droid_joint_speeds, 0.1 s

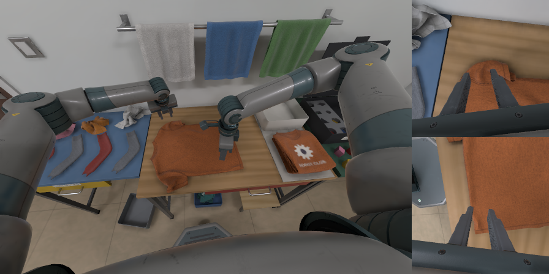R joints 94 36 -113 129 79 -72 20, 451 -142 132, 0 1 -100, 96 -28 0, 30. L joints 82 22 -97 84 59 -74 -98, 757 108 118, 39 8 -92, 21 -98 1, 42. Torso joints 754. Base. Camera 131 -13 692, 60 -10 -79, -17 -99 0

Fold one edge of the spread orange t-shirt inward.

[0.07, 0.45, -0.09, 0.06, 0.01, 0.01, -0.69, 0.76, 0.01, -0.03, 0.01, -0.03, 0.07, -0.09, 0.07, 0.67, 0.000, 0.000, 0.000, 0.00]
